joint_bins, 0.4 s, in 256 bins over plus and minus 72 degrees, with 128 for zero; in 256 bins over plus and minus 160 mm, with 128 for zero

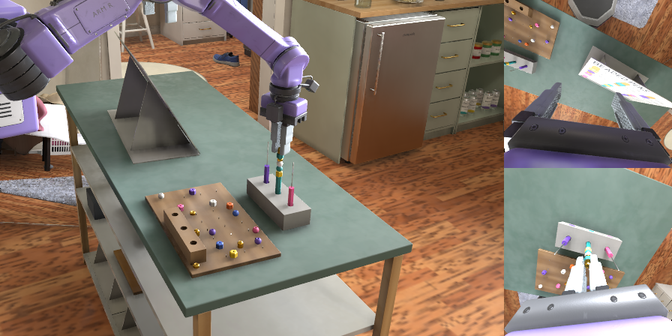R joints 124 5 -12 70 26 -62 167, 632 -355 164, 0 0 -100, 23 -97 0, 12. L joints 148 -1 36 72 9 -95 63, 563 43 402, 0 0 -100, 0 100 0, 94. Torso joints 801. Base. Camera -214 -1242 721, 58 68 -45, 77 -64 4

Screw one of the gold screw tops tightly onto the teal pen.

128 128 128 128 128 128 129 60 128 128 128 128 128 128 128 255 128 128 128 128
